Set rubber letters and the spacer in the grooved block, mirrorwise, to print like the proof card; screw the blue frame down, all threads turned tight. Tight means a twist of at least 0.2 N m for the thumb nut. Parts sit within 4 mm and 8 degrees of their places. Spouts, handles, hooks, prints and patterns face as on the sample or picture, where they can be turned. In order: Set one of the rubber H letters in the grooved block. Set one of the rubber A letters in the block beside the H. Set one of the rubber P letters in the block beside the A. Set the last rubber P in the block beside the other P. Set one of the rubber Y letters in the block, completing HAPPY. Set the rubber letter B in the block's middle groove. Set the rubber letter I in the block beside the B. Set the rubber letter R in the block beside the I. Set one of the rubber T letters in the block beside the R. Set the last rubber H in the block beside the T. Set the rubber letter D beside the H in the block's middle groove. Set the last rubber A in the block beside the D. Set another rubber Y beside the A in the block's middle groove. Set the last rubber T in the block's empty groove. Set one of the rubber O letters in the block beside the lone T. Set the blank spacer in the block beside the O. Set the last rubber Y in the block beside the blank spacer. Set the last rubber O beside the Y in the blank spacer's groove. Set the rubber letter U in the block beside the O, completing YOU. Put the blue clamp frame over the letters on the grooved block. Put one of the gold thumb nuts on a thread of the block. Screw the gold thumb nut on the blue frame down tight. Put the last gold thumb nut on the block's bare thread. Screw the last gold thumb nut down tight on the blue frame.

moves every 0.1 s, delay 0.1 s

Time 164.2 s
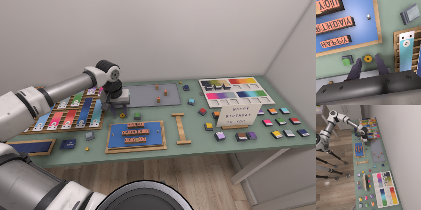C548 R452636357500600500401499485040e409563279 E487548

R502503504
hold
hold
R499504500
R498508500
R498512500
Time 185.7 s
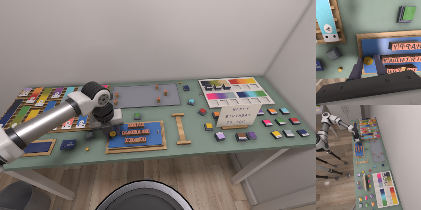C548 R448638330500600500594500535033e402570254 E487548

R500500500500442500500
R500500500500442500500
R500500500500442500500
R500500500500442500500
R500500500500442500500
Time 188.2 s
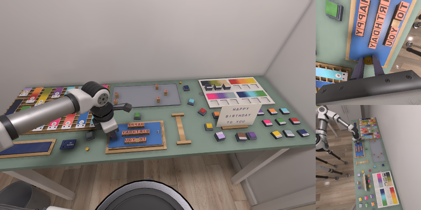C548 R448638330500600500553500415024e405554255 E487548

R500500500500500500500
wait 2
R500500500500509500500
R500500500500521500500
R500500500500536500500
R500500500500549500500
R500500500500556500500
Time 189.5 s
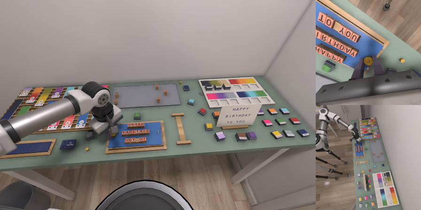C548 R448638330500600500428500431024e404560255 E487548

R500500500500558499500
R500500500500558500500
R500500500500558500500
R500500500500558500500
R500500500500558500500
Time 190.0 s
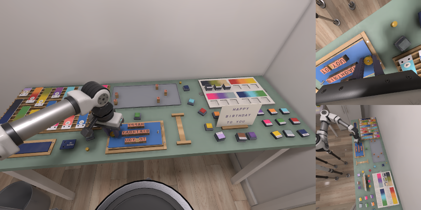C548 R448638330500600500405500532024e403564254 E487548

R500500500500558500500
R500500500501558500500
R500500500501559499500
R500500500500559499500e499508499
R500500500500558500500
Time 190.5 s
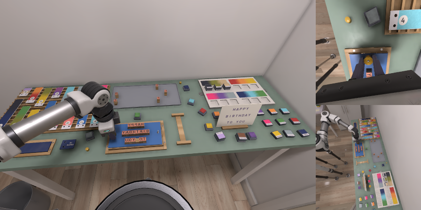C548 R448638330500600500484500599024e403567254 E487548

R500500500500558500500
R500500500500558500500
R500500500501558500500
R500500500501558500500
R500500500500557500500
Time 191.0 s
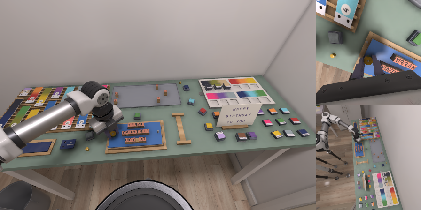C548 R448637330500600500580500560024e402569254 E487548

R500500500500554500500
R500500500500542500500
R500500500500527500510
R500500500500505500509
R500500500500485500500
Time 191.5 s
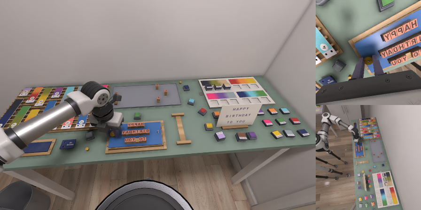C548 R448638330500600500598500480024e402570254 E487548

R500500500500465500500e500501500
R500500500500451500500
R500500500500444500500
R500500500500442500500
R500500500500442500500
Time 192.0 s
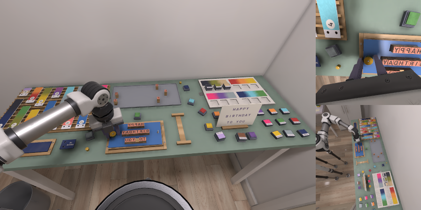C548 R448638330500600500589500545033e402570254 E487548

R500500500500442500500
R500500500499442500500e500498501
R500500500499442500500
R500500500500442500500
R500500500500442500500
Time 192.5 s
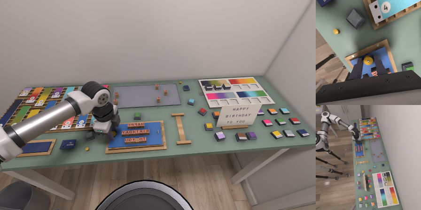C548 R448638330500600499501501600033e402568254 E487548

R500500500500442500500
R500500500500442500500
R500500500500442500500e500498499
R500500500500442500500
R500500500500442500500
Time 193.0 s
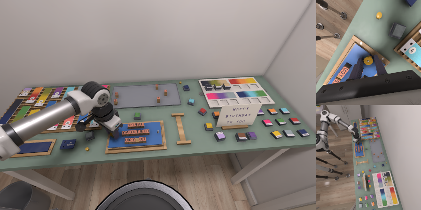C548 R448638330500600500412500548033e403565254 E487548

R500500500500442500500
R500500500500442500500
R500500500500442500500
R500500500499442500500
R500500500499442500500
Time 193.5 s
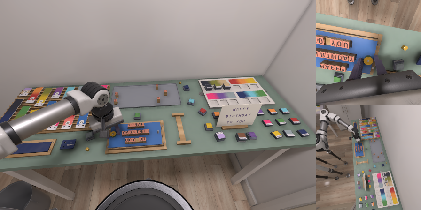C548 R448638330500600500417500445033e404561254 E487548

R500500500500442500500e502494501
R500500500500442500500
R500500500500443500500
R500500500500446500480
R500500500499458500500
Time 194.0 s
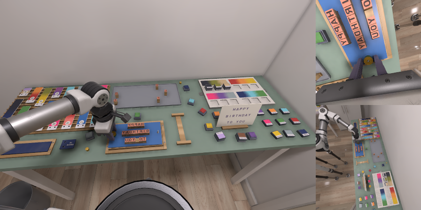C548 R448638330500600500510500400033e405557255 E487548

R500500500499472500500e501498503
R500500500500486500500
hold
hold
R500500500500500500500
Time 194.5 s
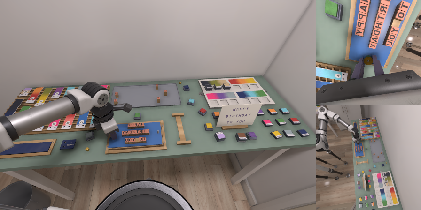C548 R448638330500600500553500415025e405555255 E487548

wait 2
R500500500500513500500
R500500500500527500500
R500500500500540500500
R500500500500549500500
R500500500501553500500
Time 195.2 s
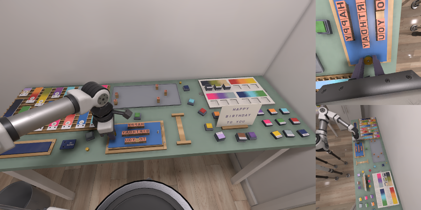C548 R448638330500600500510500401025e405557255 E487548

R500500500501553500500
R500500500500553500500e498510500
R500500500500554500500
R500500500500554500500
R500500500500553500500
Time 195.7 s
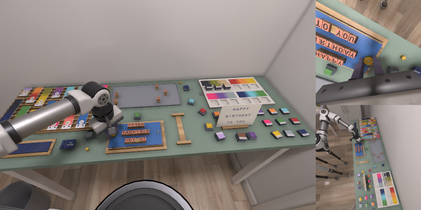C548 R448638330500600500422500438025e404561255 E487548

R500500500500553499500
R500500500500554499500
R500500500501554500500
R500500500501552500500
R500500500500542500500
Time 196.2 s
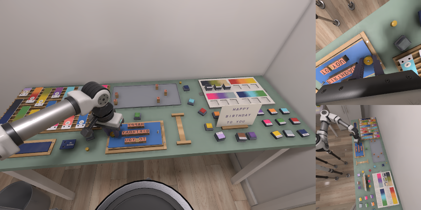C548 R448638330500600500405500532025e403564254 E487548

R500500500500533500500
R500500500500529500500
R500500500500527500500
R500500500500527500500e499505499
R500500500500527500500
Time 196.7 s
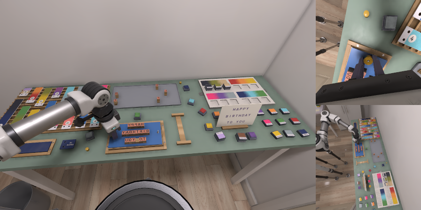C548 R448638330500600500440500580025e403565254 E487548

R500500500500527500500
R500500500500527500500
R500500500500527500500
R500500500500528500500
R500500500500528500500
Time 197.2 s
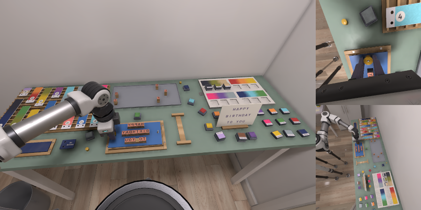C548 R448638330500600500487500599025e403567254 E487548

R500500500500527500500
R500500501500527500500
R500500501500528500500
R500500500500528500500
R500500500500527500500
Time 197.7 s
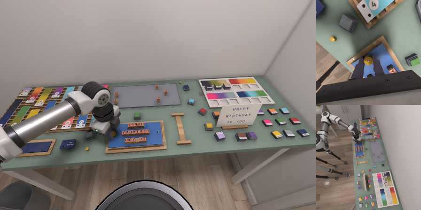C548 R448638330500600500538500593025e402568254 E487548

R500500500500520500500
R500500501500513500500
R500500501500510500500
R500500501500509500500
R500500500500509500500
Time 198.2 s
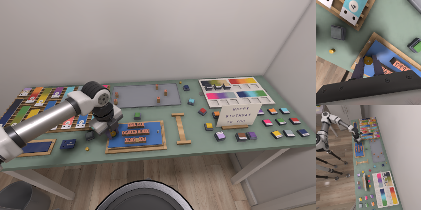C548 R448638330500600500564501577024e402568254 E487548

R500500500501510499500
R500500500501516499500
R500500500500523500500
R500500500500527500500e500504501
R500500500500527500500
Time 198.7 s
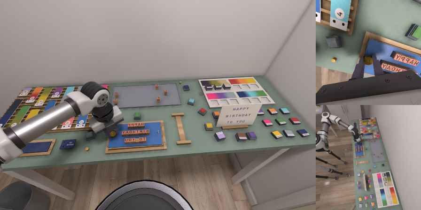C548 R448638330500600500584500554024e402569254 E487548

R500500500500499500500
hold
hold
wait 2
R500500500500499500517
hold
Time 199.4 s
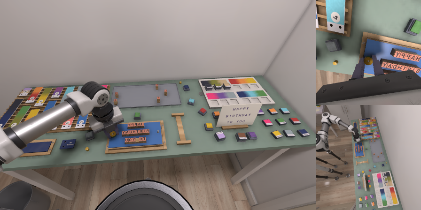C548 R448638330500600500587500550023e402570254 E487548

hold
hold
hold
R500496500
R500490500
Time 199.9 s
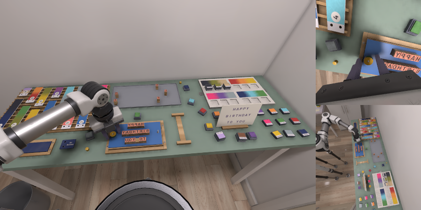C548 R448638330500600500586500551040e402569254 E487548

R500484500
R500480500
R505482502500496500500
R513488505501490500500
R527490511501479501500
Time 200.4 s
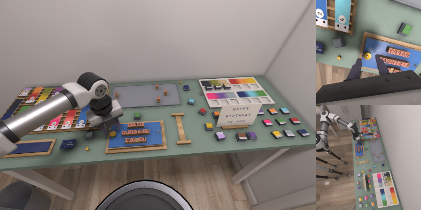C548 R450629331500600500584500555040e403565254 E487548

R540488518502468502500
R549488521502462503500
R553489522502459504500
R554491522501458504500
R554493522501458504500e534484561
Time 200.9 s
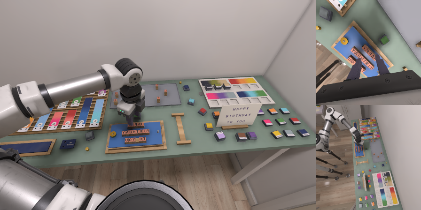C548 R473623341493600502535501594040e410555276 E487548

R555494522501457504500e536499561
R556496521500457504500e541500558
R556497520499457504500e547494552
R557498519499458504500
R558499519499458503500
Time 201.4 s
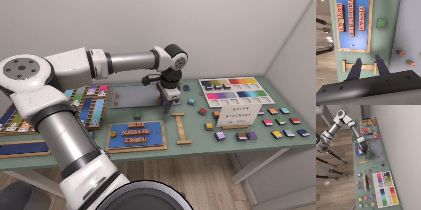C548 R504620353487599493457501590040e432551309 E487548

R558500518498458503500
R558501517498458503500
R559501516497458502500
R560502515497459501500
R561504515497460501500
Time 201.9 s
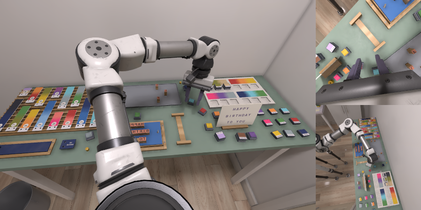C548 R536621362493597479406500534040e461551327 E487548

R561506513498468500500
R561506512499479499500
R560508510500489499500
R560509507
R558511503
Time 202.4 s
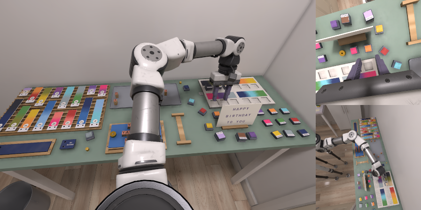C548 R569624368502597474400500491040e489557335 E487548

R555512499
R543512497
R529509496
R514504498
R504502499
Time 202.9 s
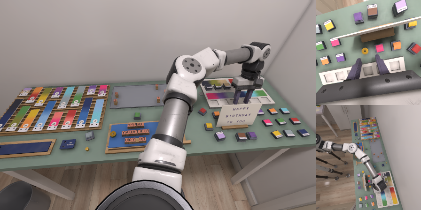C548 R592629367502597474400500492040e515565333 E487548

R500501500
R500500500500500500500
hold
R500500500
R502506496
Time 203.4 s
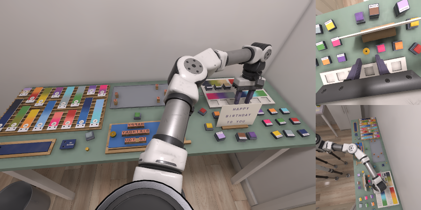C548 R592629367502597474400500492040e516565333 E487548

R505515491
R505521489
R503522492
R501520494
R500517495
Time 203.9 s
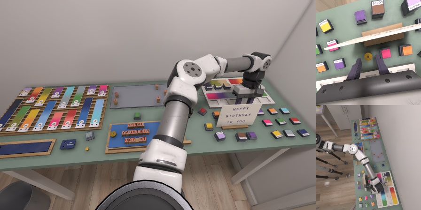C548 R594638363502597474400500492040e516568334 E487548

R500512497
R500507498500500500472
R500503499
R500501500
hold
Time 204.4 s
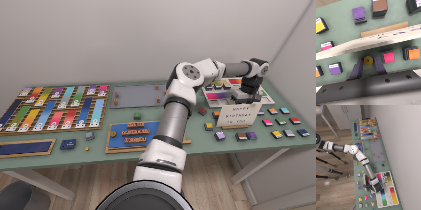C548 R594643362502597474400500492026e515571334 E487548

hold
R500495502
R500488504
R500479505
R499474506
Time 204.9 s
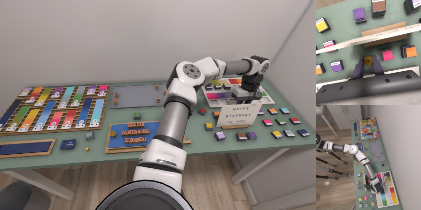C548 R594640363502597474400500492025e516570334 E487548

R495476507
R488484506
R474486505
R459482504
R449481500499497500500
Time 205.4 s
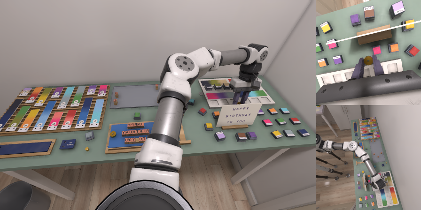C548 R586629366502597475400500492025e510564334 E487548

R445484495499493500500
R444487491499486500500
R443490488499478500500e435475487
R444493484499472500500e433481482
R445495482499470501500e432492478
